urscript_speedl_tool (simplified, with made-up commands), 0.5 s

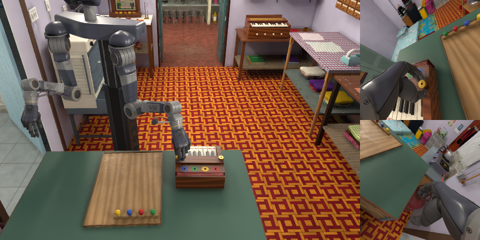R -738 892 1212, 0 100 0, 11 0 -99, 64, tips 15 7 125, 24 86 125, 6 86 125, -10 40 66, -22 39 59. L -10 946 1075, -1 100 0, -39 0 92, 29, tips 15 -25 125, 23 -69 126, 7 -69 126, -10 -41 64, -22 -39 57. Base. Camera 1890, 0 56 83, 100 0 0

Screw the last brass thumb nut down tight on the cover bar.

right: speedl(in_tool([-0.001, 0.000, 0.000, 0.00, 0.00, 0.00]), a=5)
right: rq_move(85)
right: set_thumb([0.000, 0.000, 0.000])
right: set_index([0.000, 0.000, 0.000])
right: set_middle([0.000, 0.000, 0.000])
right: set_ring([0.000, 0.000, 0.000])
right: set_little([0.000, 0.000, 0.000])
left: speedl(in_tool([0.001, -0.002, 0.000, 0.01, -0.02, -1.92]), a=5)
left: rq_move(179)
left: set_thumb([0.000, 0.000, 0.000])
left: set_index([0.000, 0.000, 0.000])
left: set_middle([0.000, 0.000, 0.000])
left: set_ring([0.000, 0.000, 0.002])
left: set_little([0.002, 0.000, 0.003])
set_base([0.000, 0.000, 0.000])
